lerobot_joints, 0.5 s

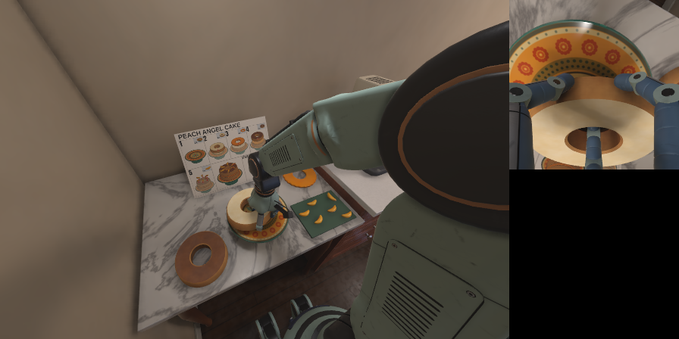R joints -5 2 128 0 42 -78, 330 35 115, -1 1 -100, 11 99 1, 53, tips 0 -33 145, 29 17 146, -32 18 147. Torso joints 248. Base. Camera 50 179 650, 67 -27 -69, -38 -93 0
{"j1.pos": -5.4, "j2.pos": 1.9, "j3.pos": 127.8, "j4.pos": -0.4, "j5.pos": 41.6, "j6.pos": -78.3, "grip.pos": 37, "thumb_x.pos": 0.0, "thumb_y.pos": -33.5, "thumb_z.pos": 145.5, "index_x.pos": 28.7, "index_y.pos": 17.5, "index_z.pos": 145.6, "middle_x.pos": -32.1, "middle_y.pos": 17.8, "middle_z.pos": 146.6, "t1.pos": 247.9, "forward.pos": 0.0, "left.pos": 0.0, "turn_left.pos": 0.0}

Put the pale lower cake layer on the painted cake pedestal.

{"j1.pos": -0.7, "j2.pos": 0.1, "j3.pos": 131.5, "j4.pos": 0.1, "j5.pos": 39.4, "j6.pos": -83.1, "grip.pos": 27, "thumb_x.pos": 0.0, "thumb_y.pos": -28.4, "thumb_z.pos": 144.2, "index_x.pos": 20.9, "index_y.pos": 15.1, "index_z.pos": 143.7, "middle_x.pos": -19.4, "middle_y.pos": 11.5, "middle_z.pos": 142.6, "t1.pos": 248.0, "forward.pos": -0.2, "left.pos": -0.1, "turn_left.pos": 0.0}
